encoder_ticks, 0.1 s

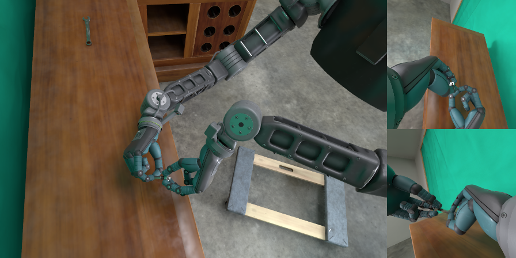R joints 38 13 -14 67 -85 39 153, 736 -96 1055, 26 87 -42, 82 3 58, 0, tips 18 35 106, 20 50 107, 6 45 63, -10 43 56. L joints 92 7 -95 71 -123 70 -10, 703 -76 1085, 57 -60 -56, -29 -79 54, 5, tips 16 -38 123, 24 -57 125, 6 -59 124, -10 -40 63. Torso joints 381. Base. Camera 827 66 1629, -40 -33 -85, -78 62 13
2479,2192,1890,2810,1082,2494,3786,0,18,35,106,20,50,107,6,45,63,-10,43,56,3095,2125,968,2851,643,2850,1934,5,16,-38,123,24,-57,125,6,-59,124,-10,-40,63,381,0,0,2048

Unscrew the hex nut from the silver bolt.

2479,2192,1891,2809,1083,2495,3785,0,21,53,97,25,30,87,6,44,63,-10,43,56,3076,2109,1025,2788,729,2877,1961,0,16,-48,120,23,-53,123,6,-53,122,-10,-40,60,381,0,0,2048
